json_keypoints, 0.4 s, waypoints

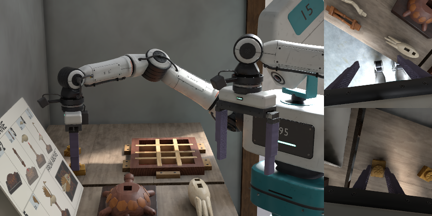R 536 -455 812, 0 0 -100, -53 -85 0, 46. L 429 98 936, 0 0 -100, 0 -100 0, 128. Base. Camera 1332 816 1342, -65 -72 -24, -74 67 -1
{"right": {"points": [535.4, -454.2, 932.2, 553.1, -426.6, 812.2, 518.5, -482.6, 812.2]}, "left": {"points": [429.0, 98.4, 1056.2, 429.1, 24.2, 936.3, 429.1, 172.2, 936.0]}, "base": [0.0, 0.0, 0.000]}

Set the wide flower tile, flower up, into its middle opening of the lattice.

{"right": {"points": [534.9, -454.5, 931.1, 542.1, -443.9, 811.1, 528.5, -465.9, 811.1]}, "left": {"points": [429.1, 98.4, 1055.9, 429.2, 24.3, 936.0, 429.2, 172.3, 935.9]}, "base": [-0.1, 0.0, 0.000]}
